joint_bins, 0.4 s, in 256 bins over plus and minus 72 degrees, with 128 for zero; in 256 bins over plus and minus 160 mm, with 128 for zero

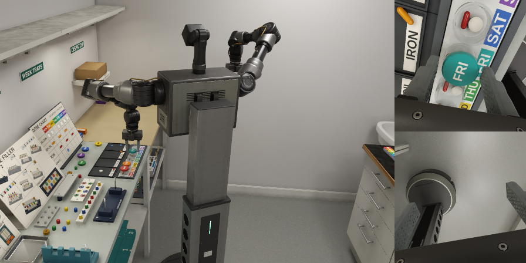R joints -34 136 28 103 -66 32 135, 484 -446 1287, 0 0 -100, 0 -100 0, 110. L joints 81 32 -116 112 -63 -18 -38, 420 231 948, 0 0 -100, -41 -91 0, 53. Torso joints 921. Base. Camera -1455 694 1932, 83 -39 -41, -40 -91 5

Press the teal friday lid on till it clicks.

128 128 128 128 128 128 128 255 130 129 129 130 126 129 130 123 128 128 128 128
